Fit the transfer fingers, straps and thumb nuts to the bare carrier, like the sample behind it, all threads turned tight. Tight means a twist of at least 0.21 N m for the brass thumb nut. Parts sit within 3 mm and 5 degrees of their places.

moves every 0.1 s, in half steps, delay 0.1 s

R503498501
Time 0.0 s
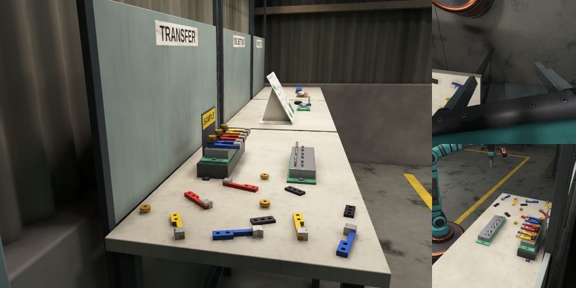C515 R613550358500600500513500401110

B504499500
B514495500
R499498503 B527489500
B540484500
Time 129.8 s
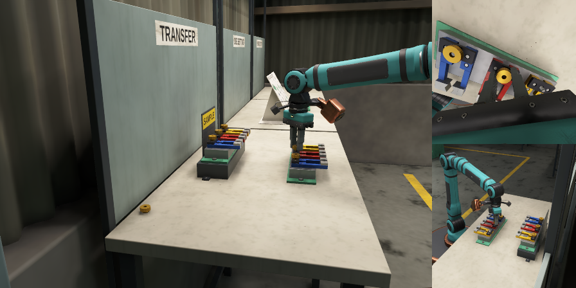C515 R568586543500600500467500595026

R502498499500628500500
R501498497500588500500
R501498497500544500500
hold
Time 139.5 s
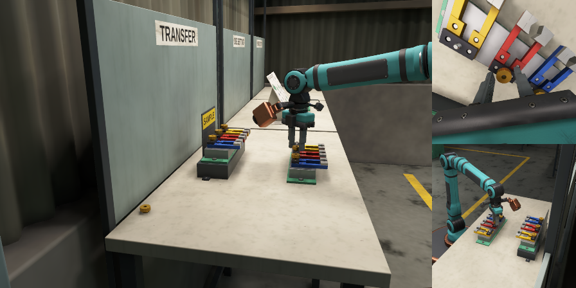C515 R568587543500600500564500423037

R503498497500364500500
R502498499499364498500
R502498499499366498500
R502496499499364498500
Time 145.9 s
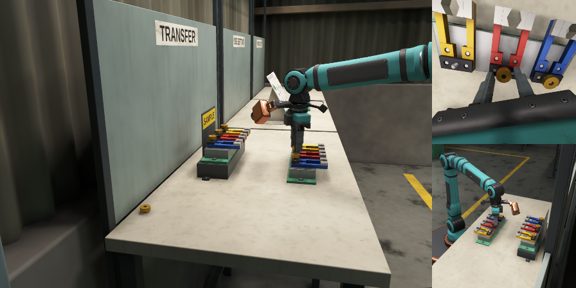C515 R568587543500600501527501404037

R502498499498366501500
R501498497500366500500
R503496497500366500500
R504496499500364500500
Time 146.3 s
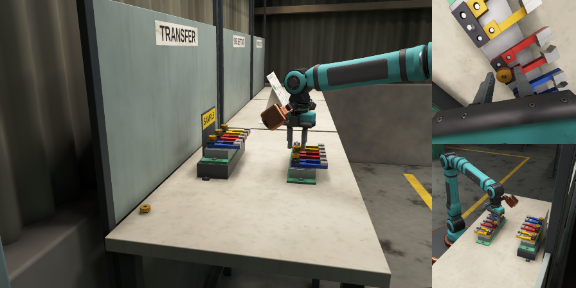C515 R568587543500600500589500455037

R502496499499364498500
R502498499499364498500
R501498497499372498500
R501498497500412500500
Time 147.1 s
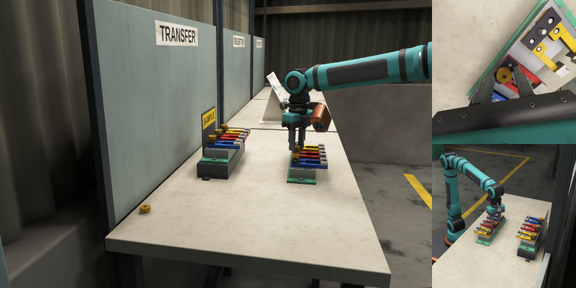C515 R568587543500600500579500562037

R504496499500546500463
R504496499500594500500
R502496499500628500500
R502496499500634500500
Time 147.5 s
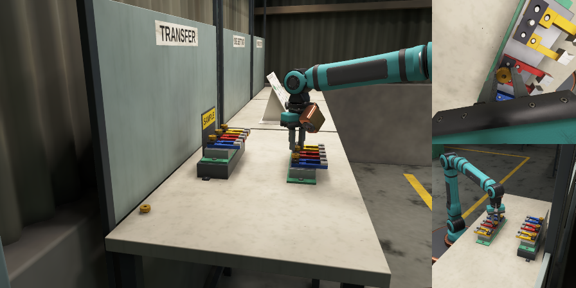C515 R568587543500600500595500532026

R502496499502636499500
R502496499502636499500
R502496499502636499500
R502496499501636502500
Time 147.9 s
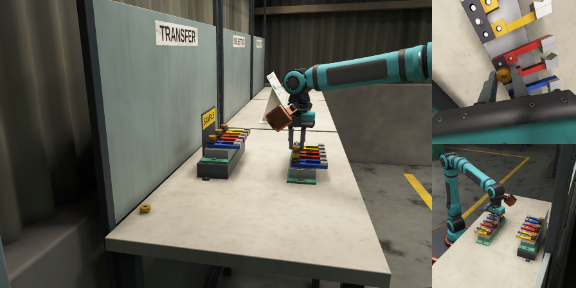C515 R568587543501600500587499451026

R504496499501636502500
R504496499503636501500
R504496499502634499500
R504496499502634499500
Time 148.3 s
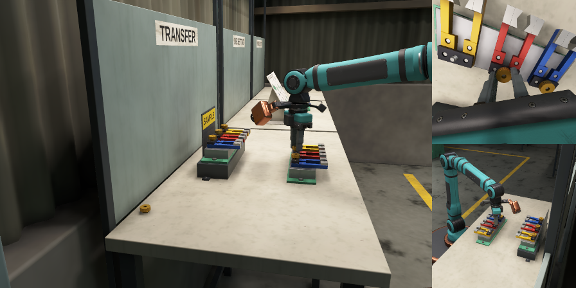C515 R568587543500600499522499402026

R504496499502636499500
R504496499502636499500
R504496499502636499500
R503496497502636499500
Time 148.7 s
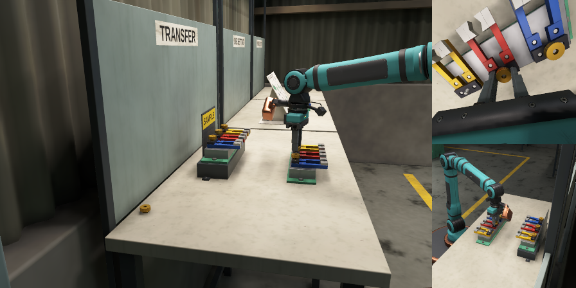C515 R568587543500600500442499418026

R503496497502636499500
R503496497499636498500
R503496497499634498500
R503496497499634498500
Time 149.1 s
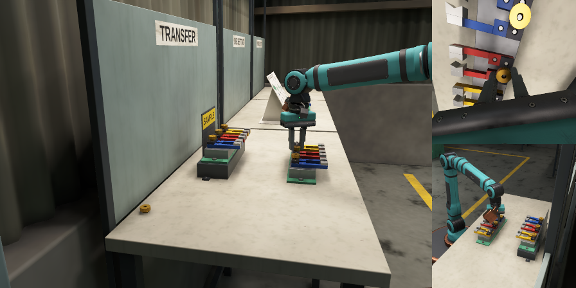C515 R568587543500600500401500488026

R503496497500636500500
R503496497500636500500
R501496497500636500500
R501496497500636500500
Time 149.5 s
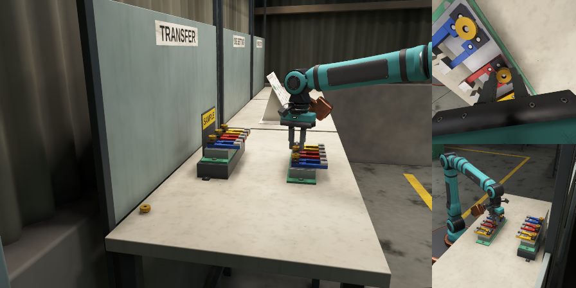C515 R568587543500600500425500566026

R501496497500636500500
R501494497500636500500
R501494497498634501500
R501494497498628501500
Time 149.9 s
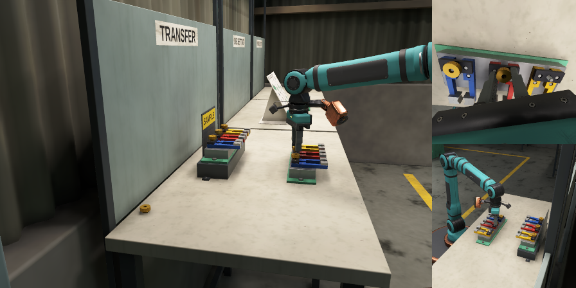C515 R568587543500600501499499600026

R501494497500588500500
R502494499500544500500
hold
R502494499501502502500
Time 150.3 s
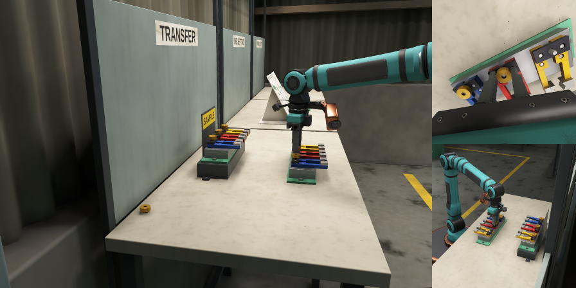C515 R568587543501600500546499589026

hold
hold
R501494497500458500511
R501494497500414500500
R501494497500382500500
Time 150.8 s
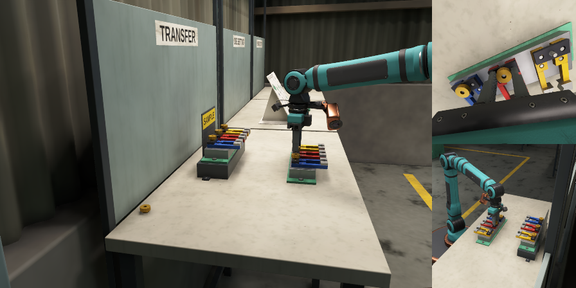C515 R568587543500600500535500594037

R502498499500374500500
R502498499500374500500
R502498499500374500500
R503498497500374500500
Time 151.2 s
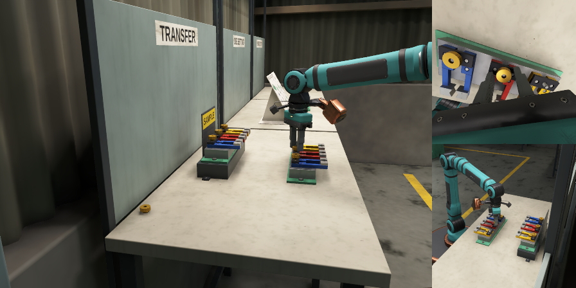C515 R568587543500600500460500592037

R503498497500372500500
R503498497500372500500
R502498499501374502500
R502498499501374502500
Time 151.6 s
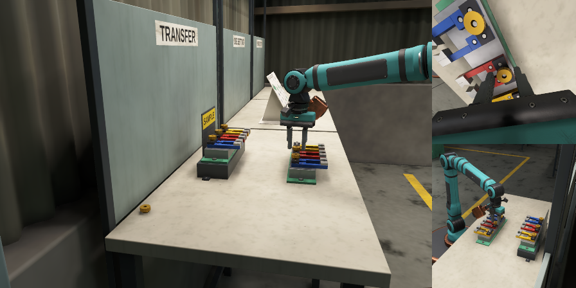C515 R568587543501600500407501536037

R502496499501374502500
R501496497500374500500
R501496497500374500500
R503498497501374502500
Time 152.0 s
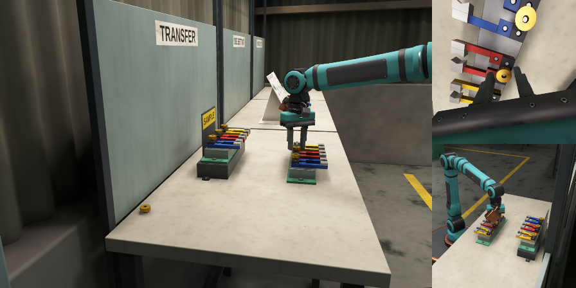C515 R568587543501600500408500460037

R504498499501374502500
R504498499501374502500
R502496499500382500500
R502496499500418500500
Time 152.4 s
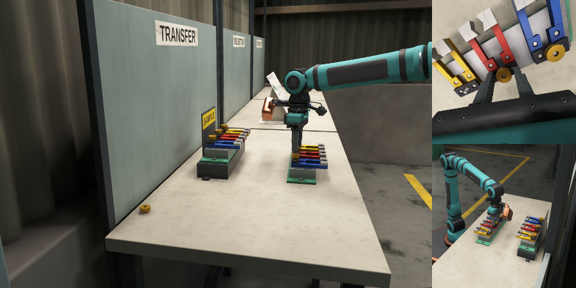C515 R568587543500600500463500407037

R502496499500458500500
hold
hold
R501498497
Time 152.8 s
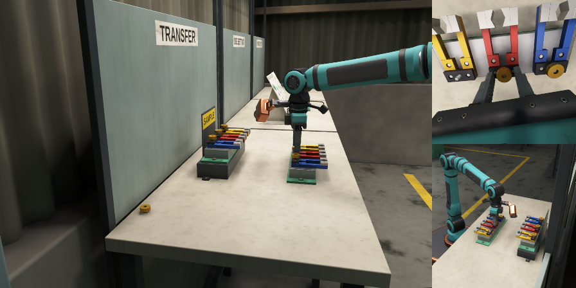C515 R568587543501600500489500401037

R501498497501508502463
R501498497501544502500
R504498499500584500500
R504498499500612500500
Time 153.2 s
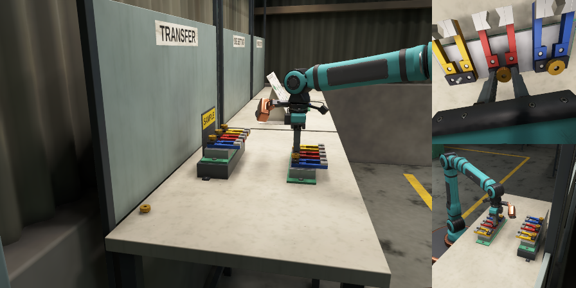C515 R568587543500600500475500403027

R504498499500622500500
R503496497500624500500
R501496497500624500500
R501496497500624500500
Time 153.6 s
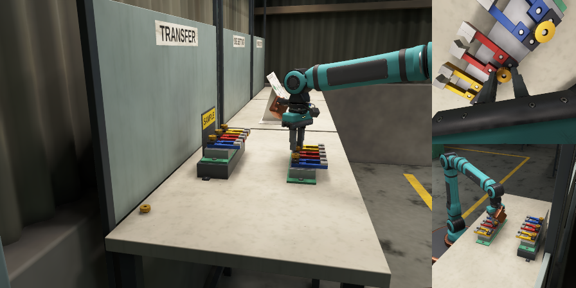C515 R568587543500600500416500446027

R501496497500624500500
R501496497500624500500
R503496497500624500500
R504496499500624500500
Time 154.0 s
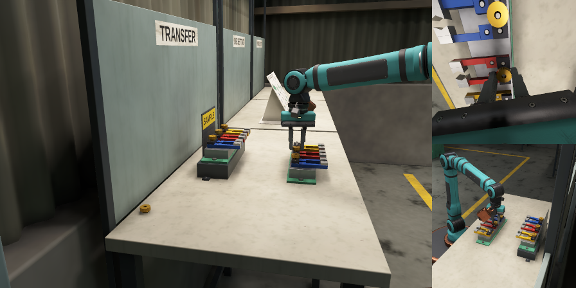C515 R568587543500600500402500519027

R502496499500618500500
R501496497500582500500
hold
R501496497500512500500
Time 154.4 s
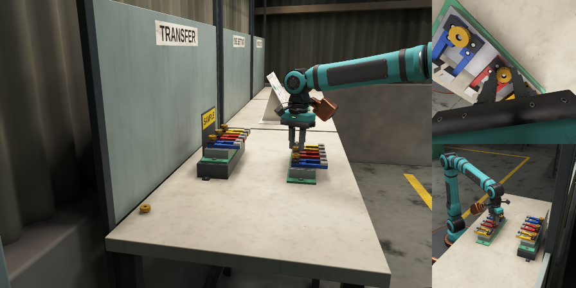C515 R568587543500600500432500573027

hold
hold
R501496497500524500500
R501496497500542500500
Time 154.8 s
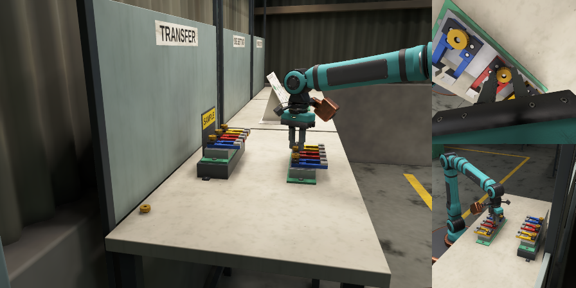C515 R568587543500600500434500575027

R501496497500540500500
R504496499
hold
R504496499500502500500
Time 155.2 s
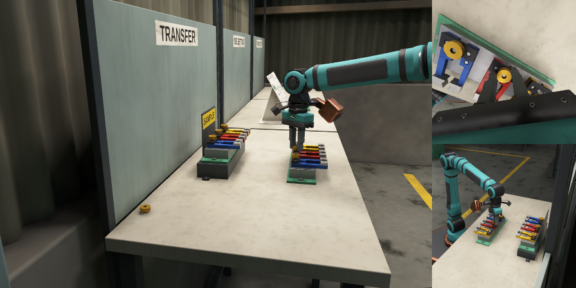C515 R568587543500600500450500587027

hold
hold
R504496499500542500500
R504496499500586500500
R504496499500616500500
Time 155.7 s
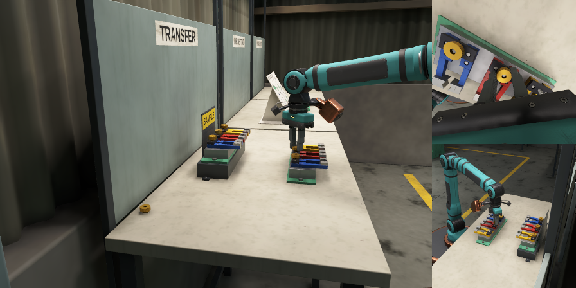C515 R568587543500600500455500589027

R501496497500616500500
R501498497500584500500
hold
hold
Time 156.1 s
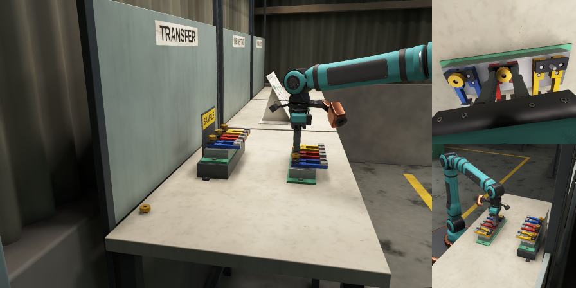C515 R568587543500600500520500598027

hold
hold
R502498499500528500500
R502498499500552500500
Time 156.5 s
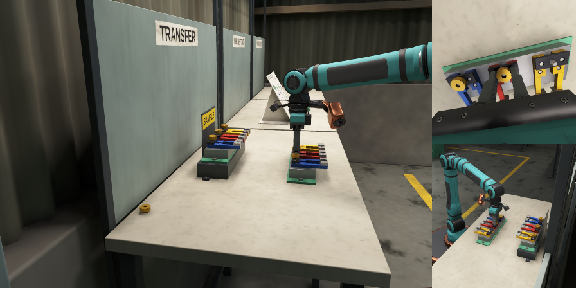C515 R568587543500600500525500597026

R502498499500550500500
hold
hold
hold
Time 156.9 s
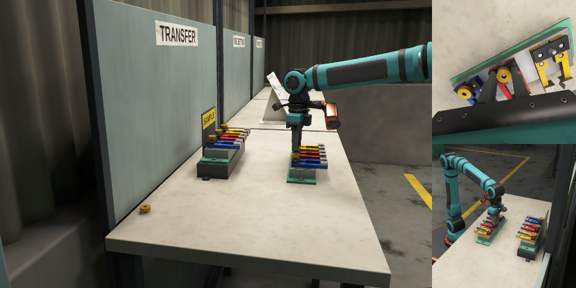C515 R568587543501600500547500588027

hold
R503498497501500502515
hold
hold
R502496499
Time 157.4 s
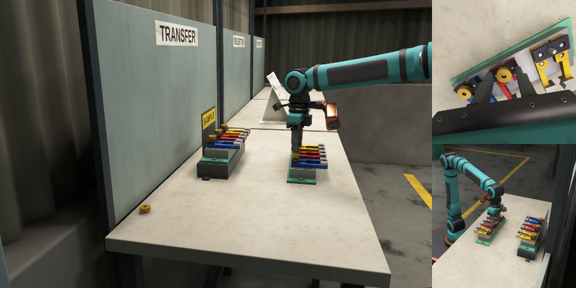C515 R568587543500600500547500588042

R502488499
R502474499
R498448494500496500500
R494422489500488500500
